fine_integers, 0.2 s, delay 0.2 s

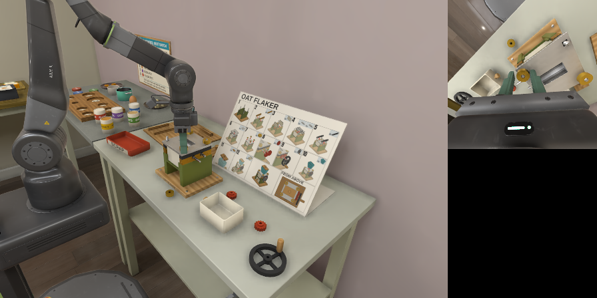R 406 -202 1021, 0 0 -100, 55 83 0, 33. Base. Camera -20 -872 1431, 59 66 -47, 76 -65 2
40584,-20214,102084,9028,30083,-19,3333,0,0,0

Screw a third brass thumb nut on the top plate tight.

40565,-20207,102028,16841,26531,-16,2133,11,-10,0
